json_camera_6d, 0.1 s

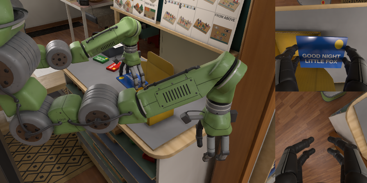R 202 165 697, 2 83 56, -8 -56 83, 35, tips 19 -26 147, 18 26 146, -18 25 146, -18 -26 146. L -27 -57 1159, 2 82 57, -54 -47 70, 125, tips 18 72 147, 18 -69 147, -18 -69 147, -18 71 146. Base. Camera 718, -2 -83 -56
{"right": {"position": [0.202, 0.165, 0.697], "rotation": [-0.996, 0.064, -0.055, -0.081, -0.556, 0.827], "gripper": 0.035, "thumb": [0.019, -0.026, 0.147], "index": [0.018, 0.026, 0.146], "middle": [-0.018, 0.025, 0.146], "ring": [-0.018, -0.026, 0.146]}, "left": {"position": [-0.027, -0.057, 1.159], "rotation": [-0.843, 0.319, -0.433, -0.538, -0.471, 0.699], "gripper": 0.125, "thumb": [0.018, 0.072, 0.147], "index": [0.018, -0.069, 0.147], "middle": [-0.018, -0.069, 0.147], "ring": [-0.018, 0.071, 0.146]}, "base": [0.000, 0.000, 0.000]}

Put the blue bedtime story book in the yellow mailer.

{"right": {"position": [0.202, 0.164, 0.697], "rotation": [-0.996, 0.064, -0.055, -0.081, -0.557, 0.826], "gripper": 0.036, "thumb": [0.019, -0.026, 0.147], "index": [0.018, 0.026, 0.147], "middle": [-0.018, 0.026, 0.146], "ring": [-0.018, -0.026, 0.146]}, "left": {"position": [0.007, -0.030, 1.123], "rotation": [-0.844, 0.320, -0.431, -0.536, -0.466, 0.704], "gripper": 0.110, "thumb": [0.018, 0.058, 0.150], "index": [0.018, -0.043, 0.151], "middle": [-0.018, -0.042, 0.151], "ring": [-0.018, 0.038, 0.151]}, "base": [0.000, 0.000, 0.000]}
